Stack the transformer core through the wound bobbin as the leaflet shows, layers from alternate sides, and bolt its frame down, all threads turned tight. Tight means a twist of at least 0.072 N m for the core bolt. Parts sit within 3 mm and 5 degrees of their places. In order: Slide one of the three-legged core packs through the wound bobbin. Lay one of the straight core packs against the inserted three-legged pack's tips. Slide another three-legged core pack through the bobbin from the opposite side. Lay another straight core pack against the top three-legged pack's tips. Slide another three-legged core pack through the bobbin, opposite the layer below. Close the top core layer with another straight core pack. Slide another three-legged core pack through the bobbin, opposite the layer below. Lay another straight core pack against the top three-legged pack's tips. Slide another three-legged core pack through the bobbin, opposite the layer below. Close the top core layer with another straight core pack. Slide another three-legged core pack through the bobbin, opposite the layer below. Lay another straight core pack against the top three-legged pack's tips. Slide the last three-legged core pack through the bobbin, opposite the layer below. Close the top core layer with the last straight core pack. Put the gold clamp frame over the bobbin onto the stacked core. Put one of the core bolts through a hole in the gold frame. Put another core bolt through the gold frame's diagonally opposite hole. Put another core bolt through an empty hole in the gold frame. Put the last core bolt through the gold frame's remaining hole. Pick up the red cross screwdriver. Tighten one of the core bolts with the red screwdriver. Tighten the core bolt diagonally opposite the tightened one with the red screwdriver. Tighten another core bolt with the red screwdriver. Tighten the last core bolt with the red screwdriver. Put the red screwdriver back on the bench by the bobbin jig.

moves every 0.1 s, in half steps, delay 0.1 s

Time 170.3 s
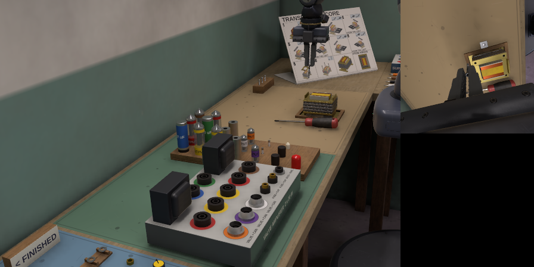C522 R588595620500600501589501454008e635477581

R505548482
R501534496
R500518500
hold
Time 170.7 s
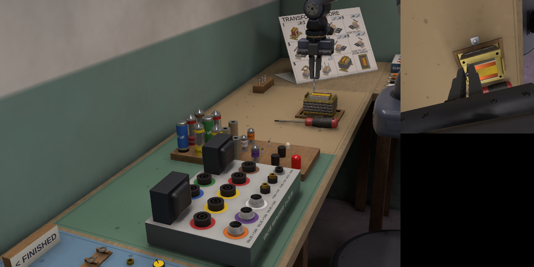C522 R590605614500600500589500454008e631479583

R500500500500502500500
hold
R502498501500500500500
R502498501
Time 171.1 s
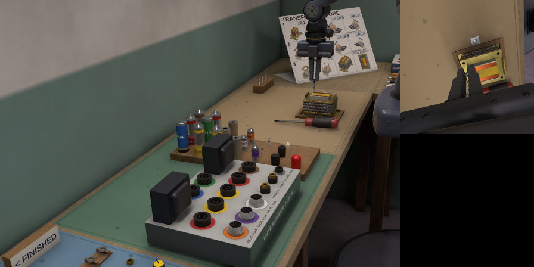C522 R590605614500600500589500454008e631479583

R500500500
R497500503
R493500506
R493502506
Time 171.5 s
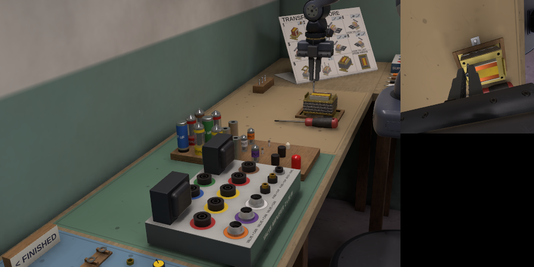C522 R589605614500600500589500454008e630479584

R493502504
R496504501
R500506500
R500508500
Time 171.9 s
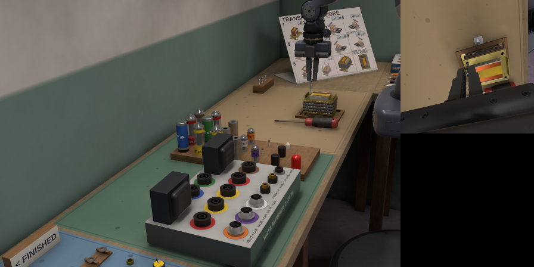C522 R588606615500600500589500454008e629480585

R501510502
R502514501
R502516499
hold
